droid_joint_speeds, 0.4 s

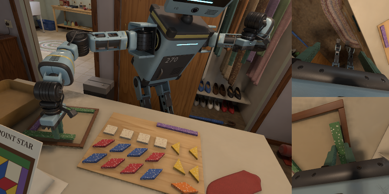R joints 121 101 -114 74 -86 72 -86, 270 -746 830, -1 0 -100, 85 -53 -1, 23. L joints 122 36 -66 114 107 -113 83, 406 149 1112, 0 0 -100, 0 -100 0, 110. Torso joints 416. Base. Camera 859 -741 1362, -69 49 -53, 52 85 11

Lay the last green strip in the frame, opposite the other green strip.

[-0.01, 0.00, -0.03, 0.00, 0.01, -0.06, -0.02, 0.81, 0.00, 0.00, 0.00, 0.00, 0.00, 0.00, 0.00, 0.00, 0.000, 0.000, 0.000, 0.000]
